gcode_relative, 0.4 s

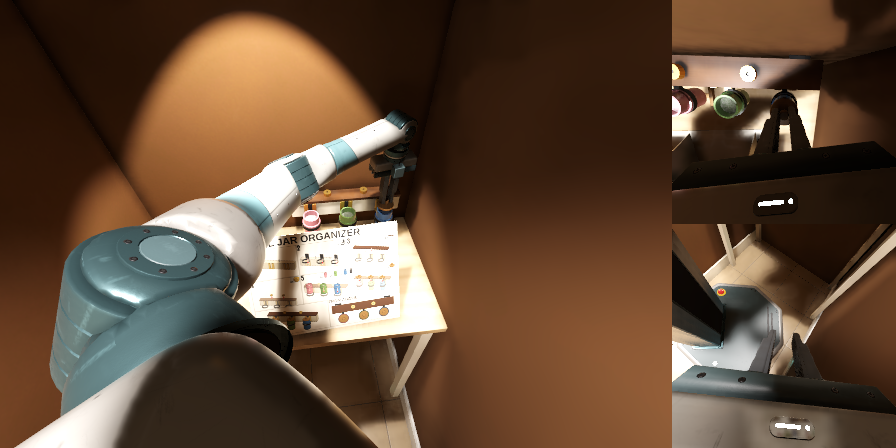R 188 -175 701, 18 56 -81, 98 -17 10, 30. L 712 495 1017, 2 4 -100, 91 -41 0, 16. Base. Head 48 46. Camera 108 61 1650, 46 52 -72, 75 -66 0

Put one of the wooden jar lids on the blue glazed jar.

T2 G91 G1 X0.6 Y0.3 Z-13.5 A0.0 B0.0 C0.0 S0.5
